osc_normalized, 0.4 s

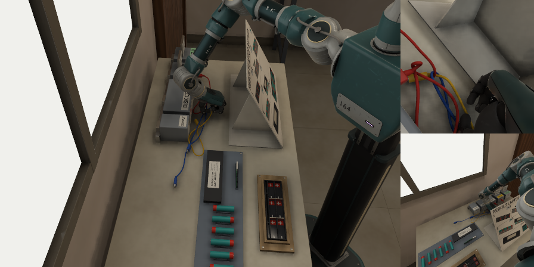R 170 -505 8, -1 0 -100, -95 31 1, 7, tips 17 31 106, 18 63 108, 6 44 74, -10 40 66, -21 39 59. Base. Camera 826 385 1012, -39 -58 -71, -83 55 1

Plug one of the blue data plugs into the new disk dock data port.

[-0.002, -0.001, -0.038, 0.008, -0.001, 0.018, 0.85, 0.000, 0.000, 0.000, 0.000, 0.000, 0.000, 0.000, 0.000, 0.000, 0.000, 0.000, 0.000, 0.000, 0.000, 0.000, 0.000, 0.000, 0.000]
